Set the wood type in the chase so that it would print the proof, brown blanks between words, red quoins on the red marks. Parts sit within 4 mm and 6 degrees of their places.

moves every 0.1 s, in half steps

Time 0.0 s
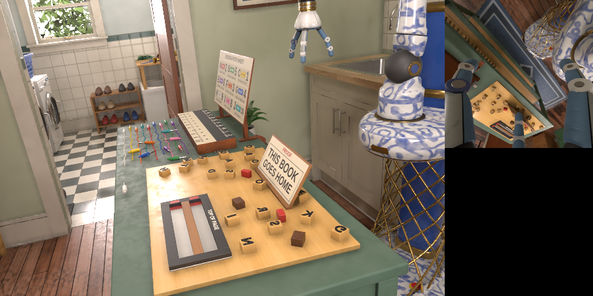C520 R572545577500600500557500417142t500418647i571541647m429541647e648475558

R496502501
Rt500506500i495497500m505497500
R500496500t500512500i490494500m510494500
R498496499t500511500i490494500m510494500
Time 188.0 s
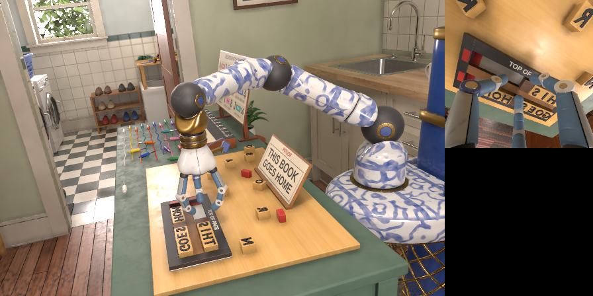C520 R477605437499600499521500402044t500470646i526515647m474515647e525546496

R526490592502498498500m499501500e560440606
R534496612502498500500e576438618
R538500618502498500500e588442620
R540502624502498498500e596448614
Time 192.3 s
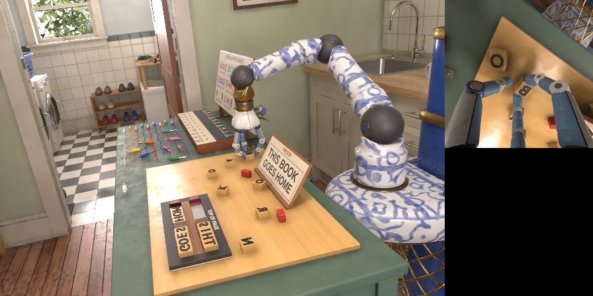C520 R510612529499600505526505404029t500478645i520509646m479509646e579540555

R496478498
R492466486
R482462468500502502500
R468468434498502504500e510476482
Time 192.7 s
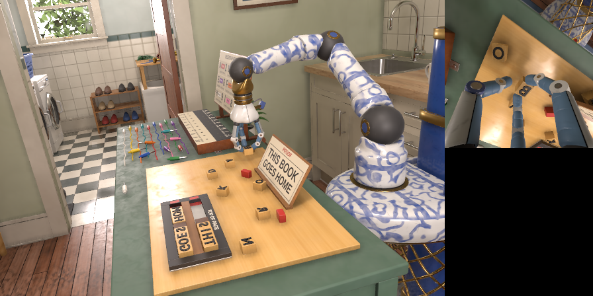C520 R508605526498600505525505403029t500478645i520509646m479509646e578537553

R458480406e488478478
R450492388496500504500e472476468
R446500378496500506500e466478462
R446504374494502506500e462480458
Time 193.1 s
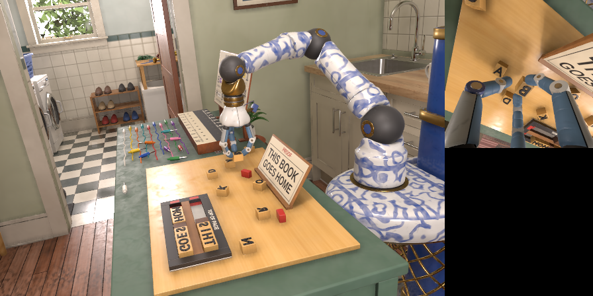C520 R499602503495600504525505403029t500479645i520509646m479509646e563534543

R444504374494502504500e462482454
R444502374494500506500e460486448
R444502374494500506500e462488446
R444502374494502506500e464490440
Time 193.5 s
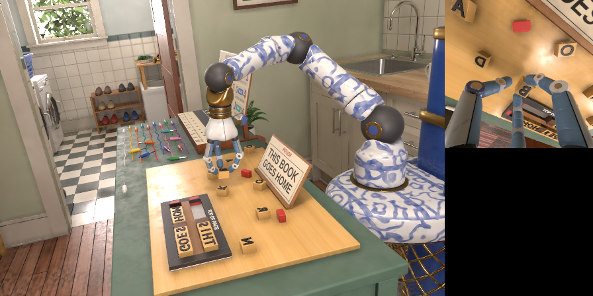C520 R488602475492600501524503403029t500479645i520509646m479509646e546535528

R444502376494502506500e466492436
R446502378496500506500e470496434
R448506386496500506500e476498436
R456514408494502506500e488496454
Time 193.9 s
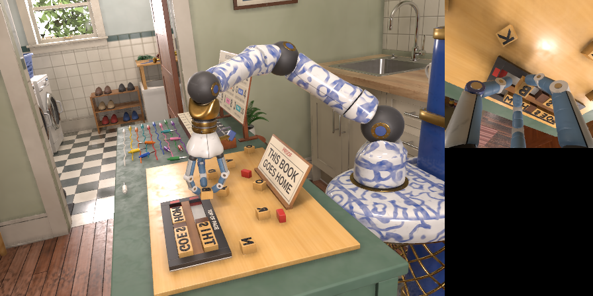C520 R477603449489599500523502403029t500479645i520509646m479509646e532540509

R468522436e498494478
R480522468
R488518488498500504500
R492510498
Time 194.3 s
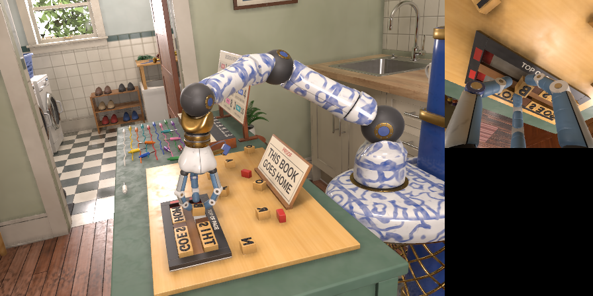C520 R473607440487599498523501403029t500479645i520509646m479509646e528543502

hold
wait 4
R494500498
R494500496
hold
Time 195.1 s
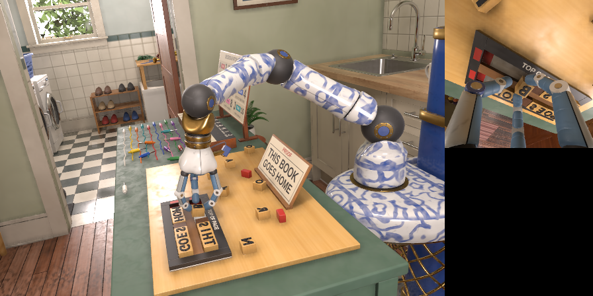C520 R473608440486599498523501403029t500479645i520509646m479509646e528543502

R494500498
hold
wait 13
R498506496498498498500
R500510494i494499498
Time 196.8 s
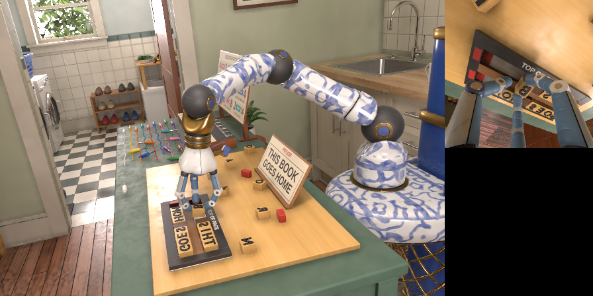C520 R473608440487599497523501403029t500479645i520509646m479509646e528544503

R500510496498498498500i493499498
R500508498
R500506498
R498504496
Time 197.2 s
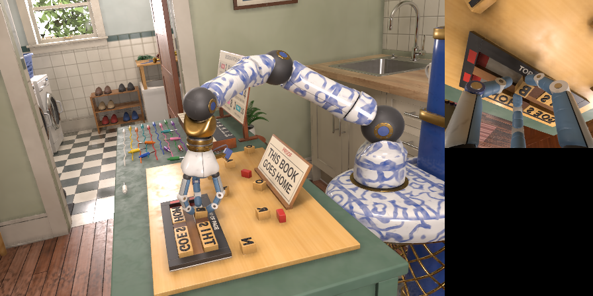C520 R475610440487599497524500403029t500479645i520509646m479509646e528544503

R496506496500500496500
R494508494502500490500
R490508494504500486500
R488506494504500484500
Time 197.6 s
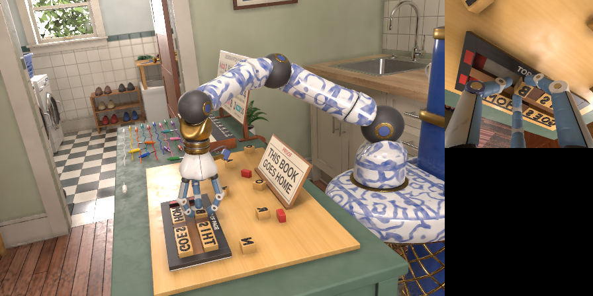C520 R474611439493600499524500403028t500479645i520509646m478509646e525546500

R490506496502500486500
R492506496500500492500
R494502496500500496500
hold
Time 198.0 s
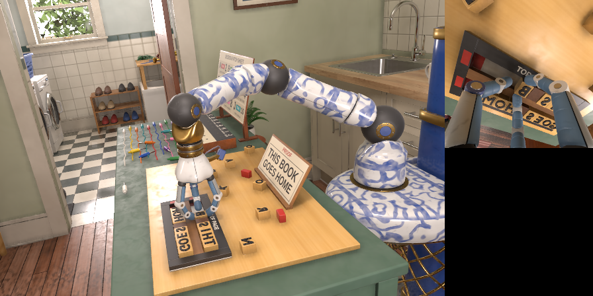C520 R474612439501600500524500403028t500479645i520509646m478509646e523549497

hold
hold
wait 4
Rt500499500i496500498m506500498
R492500498t500496501i501503500m502503500
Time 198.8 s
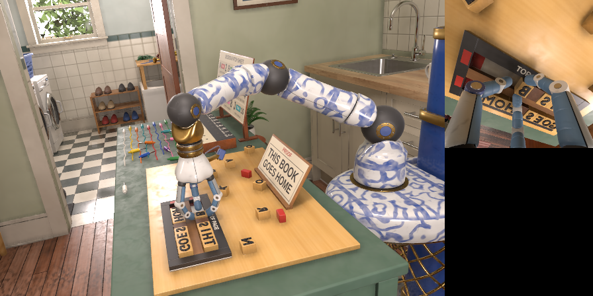C520 R474612439501600500524500403029t500478645i520509646m478509646e523549497

Rt500493501i505505500m498505500
R494500498i505506500m497505500
Rt500496501i504505500m497504500
Ri502502501
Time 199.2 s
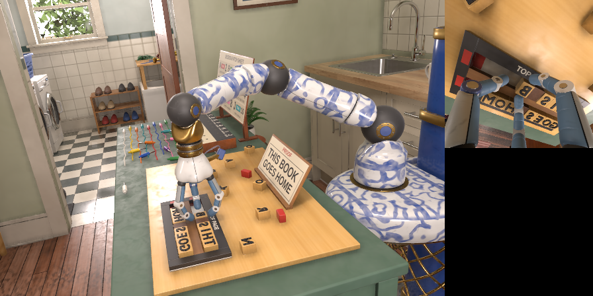C520 R474612439501600500524500403042t500471646i525515646m475515646e523549497

hold
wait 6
R494490498
R496476500
R506458506500498500500
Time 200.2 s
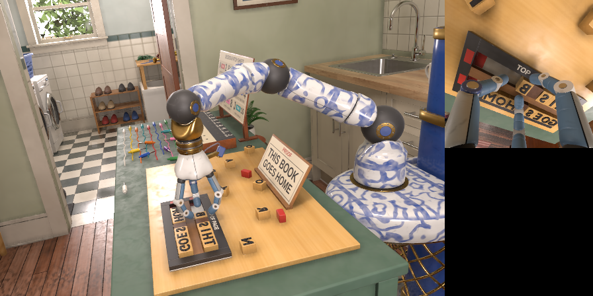C520 R474609439501600500524500403042t500471647i525515647m475515646e524548497

R518444516500496500500t500497500i502501499m498501500e544440546
R544432536500492500500t500491500i507504499m493504500e562426570
R568428554500490500500t500487500i511506499m489506500e584414588
R584430564500488498500t500490500i509505500e602412596
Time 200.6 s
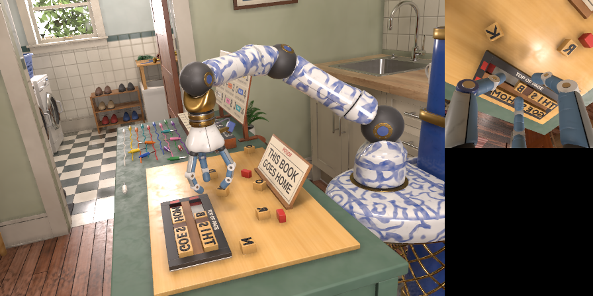C520 R484595446499600500529500404056t500463647i531518646m469518646e532538506

R592436568500488498500e614420596
R594452572500488498500e620432594
R594466572500486498500e622450594
R594484570502486496500e618468592
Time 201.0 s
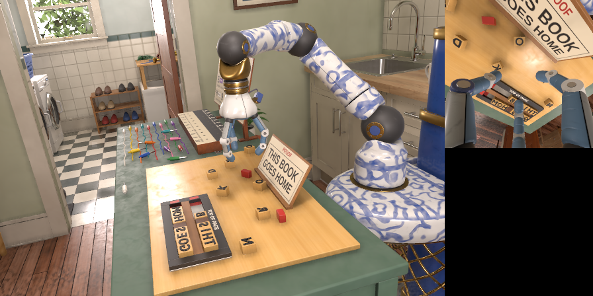C520 R506583462499600499538500407067t500458647i536521646m464521646e551527524

R594496572502488496500e616488594
R594502572500488496500e614506598
R592504572500488496500e610524596
R582510564502488498500
